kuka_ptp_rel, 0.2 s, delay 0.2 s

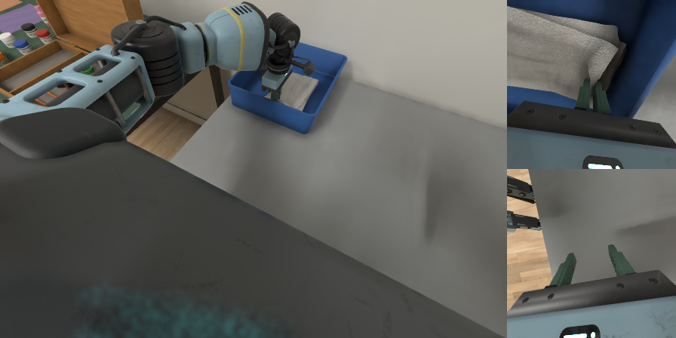R joints 117 89 -90 123 111 -77 -59, 369 -351 162, 0 42 -91, 100 1 1, 60. L joints 108 22 -92 52 -94 78 119, 669 218 47, 7 -1 -100, -100 3 -7, 8. Torso joints 414. Base. Head 29 60. Camera 168 31 504, 44 24 -87, 48 -88 0

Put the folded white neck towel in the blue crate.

L: PTP_REL {A1 -0.03, A2 -0.42, A3 0.02, A4 -0.90, A5 0.28, A6 0.46, A7 -0.58}
L: GRIP(4.4)
